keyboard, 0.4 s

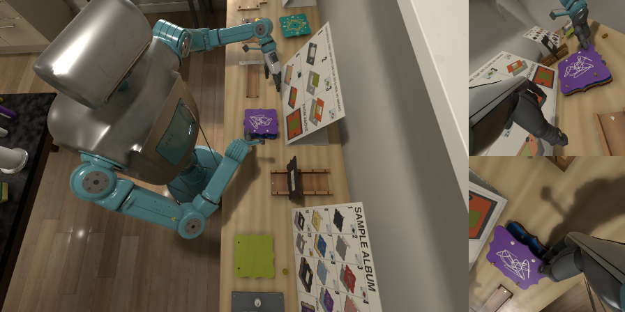R 9 843 392, 13 31 94, 4 95 -32, 0, tips 16 40 124, 21 53 125, 5 52 125. L 123 807 616, 8 99 -15, -45 17 88, 58, tips 15 4 125, 15 -95 125, 6 -44 74. Base. Camera 1718, -6 95 32, 100 6 0

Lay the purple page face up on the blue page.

R> a1 f7 s2 k13 e1 j2 z3 thumb 0 -5 1 index 0 5 1 middle 0 5 0 L> a22 f4 w46 i2 e7 x28 thumb 2 -12 -17 index 2 14 -14
